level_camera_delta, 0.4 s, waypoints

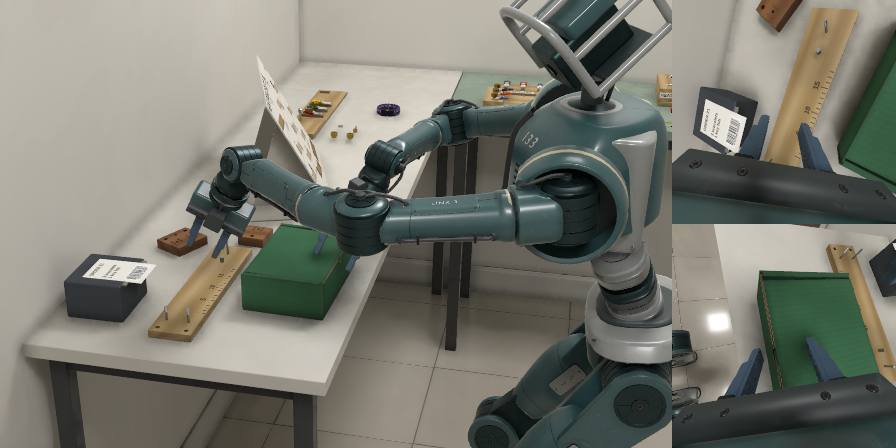R -5 864 1751, -46 79 -40, -89 -39 25, 58. L -244 824 1721, -39 88 28, 89 44 -12, 40. Base. Camera 1739, 0 41 91, 100 0 0

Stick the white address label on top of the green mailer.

R484456552495512486454 L465506469493496532500 B500500500
